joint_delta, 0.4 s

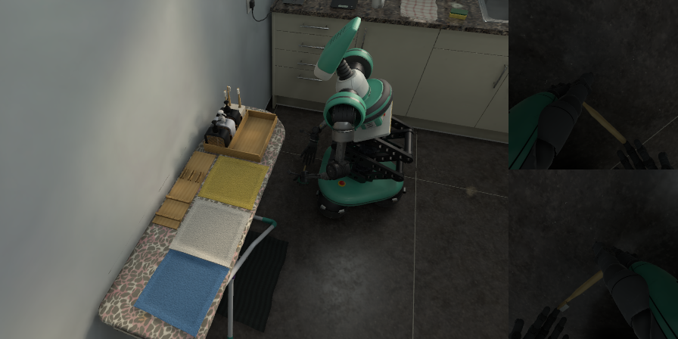R joints 20 24 -38 67 -103 34 -114, 340 -55 194, -2 97 -25, 16 -24 -96, 30, tips 56 104 74, 27 144 97, 4 154 101, -18 145 97, -40 123 85. L joints 20 25 -41 68 79 -30 70, 342 52 195, 5 -97 -25, -14 -26 96, 27, tips 55 -104 75, 26 -139 103, 5 -153 102, -17 -142 101, -40 -123 85. Torso joints 4. Base. Camera 147 1477 1903, 23 -60 -76, -95 -31 -5

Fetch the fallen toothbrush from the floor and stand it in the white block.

R500499501499504501496499t500500500i500500501m501498503l500500500 L500499501498506499493499t500500501i501496495m500502502r500497496l500500500 B487611500
